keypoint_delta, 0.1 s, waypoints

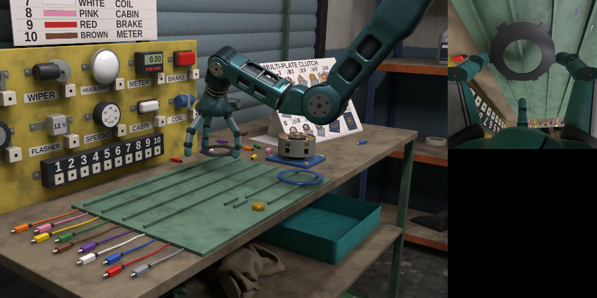R -33 343 1262, -9 99 -7, 23 -5 -97, 125, tips 0 -69 152, 61 35 152, -64 37 153. Base. Camera 414, 0 26 97, 100 -1 0

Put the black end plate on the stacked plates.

R620469569524499492471500513t500508501i491495501m500500500 B500500500
